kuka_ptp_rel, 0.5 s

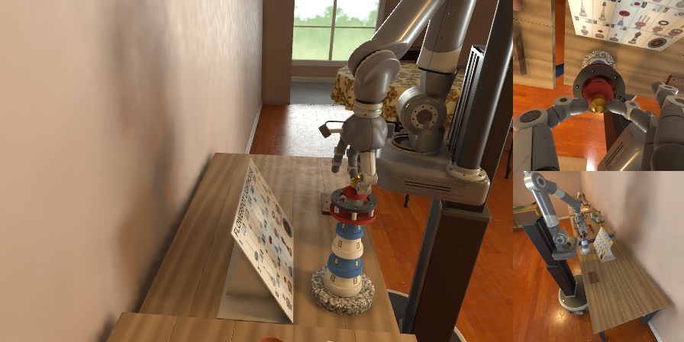R joints -7 -8 57 134 -8 60 112, 193 313 337, 0 -1 -100, 36 -93 0, 31, tips 0 -29 158, 30 98 174, 0 26 161, -30 98 175. Torso joints 780. Base. Camera 158 1155 759, 29 -85 -43, -94 -33 1

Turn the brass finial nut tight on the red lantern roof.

PTP_REL {A1 -7.80, A2 1.09, A3 -7.23, A4 0.04, A5 -1.35, A6 -0.65, A7 -50.23}
GRIP(33.6)
SET_index({index_x 0.0, index_y 15.2, index_z -10.8})
SET_middle({middle_x 0.0, middle_y -1.0, middle_z 0.0})
SET_ring({ring_x 0.0, ring_y 14.3, ring_z -10.2})
